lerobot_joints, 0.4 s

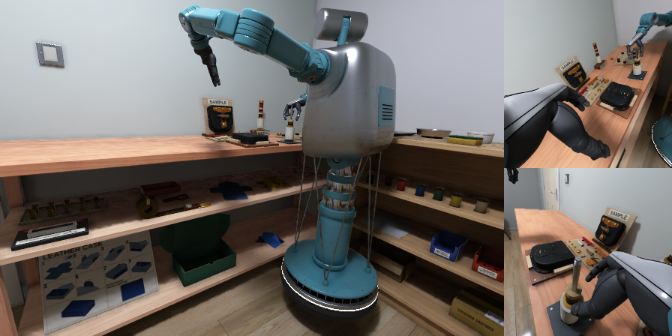R joints 57 56 -51 134 70 -62 51, 394 -96 962, -24 43 -87, 88 47 -2, 33, tips 15 12 125, 15 78 126, 7 43 68. L joints 73 101 -47 97 133 -84 -27, 356 450 1102, -19 -28 -94, -82 58 0, 81, tips 15 1 124, 21 -95 126, 5 -95 125. Torso joints 266. Base. Camera -459 1005 996, 70 -67 -24, -68 -73 5
{"right_j1.pos": 57.2, "right_j2.pos": 56.0, "right_j3.pos": -50.7, "right_j4.pos": 134.1, "right_j5.pos": 70.2, "right_j6.pos": -61.9, "right_j7.pos": 51.0, "right_grip.pos": 35, "right_thumb_x.pos": 14.7, "right_thumb_y.pos": 12.4, "right_thumb_z.pos": 124.6, "right_index_x.pos": 15.0, "right_index_y.pos": 77.8, "right_index_z.pos": 125.6, "right_middle_x.pos": 6.7, "right_middle_y.pos": 43.4, "right_middle_z.pos": 68.4, "left_j1.pos": 73.2, "left_j2.pos": 101.4, "left_j3.pos": -47.3, "left_j4.pos": 97.0, "left_j5.pos": 132.8, "left_j6.pos": -84.3, "left_j7.pos": -26.5, "left_grip.pos": 84, "left_thumb_x.pos": 15.1, "left_thumb_y.pos": 1.1, "left_thumb_z.pos": 124.4, "left_index_x.pos": 20.9, "left_index_y.pos": -94.8, "left_index_z.pos": 125.6, "left_middle_x.pos": 4.5, "left_middle_y.pos": -94.6, "left_middle_z.pos": 124.9, "t1.pos": 265.6, "forward.pos": 0.0, "left.pos": 0.0, "turn_left.pos": 0.0}

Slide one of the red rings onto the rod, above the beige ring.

{"right_j1.pos": 56.0, "right_j2.pos": 64.8, "right_j3.pos": -45.6, "right_j4.pos": 122.8, "right_j5.pos": 83.7, "right_j6.pos": -57.1, "right_j7.pos": 35.8, "right_grip.pos": 40, "right_thumb_x.pos": 14.7, "right_thumb_y.pos": 10.4, "right_thumb_z.pos": 124.6, "right_index_x.pos": 15.1, "right_index_y.pos": 82.4, "right_index_z.pos": 125.5, "right_middle_x.pos": 6.7, "right_middle_y.pos": 43.5, "right_middle_z.pos": 73.1, "left_j1.pos": 73.2, "left_j2.pos": 101.4, "left_j3.pos": -47.3, "left_j4.pos": 97.0, "left_j5.pos": 132.8, "left_j6.pos": -84.3, "left_j7.pos": -26.5, "left_grip.pos": 84, "left_thumb_x.pos": 15.1, "left_thumb_y.pos": 1.0, "left_thumb_z.pos": 124.4, "left_index_x.pos": 20.8, "left_index_y.pos": -95.6, "left_index_z.pos": 125.5, "left_middle_x.pos": 4.6, "left_middle_y.pos": -94.6, "left_middle_z.pos": 124.9, "t1.pos": 265.6, "forward.pos": -0.1, "left.pos": 0.0, "turn_left.pos": 0.0}
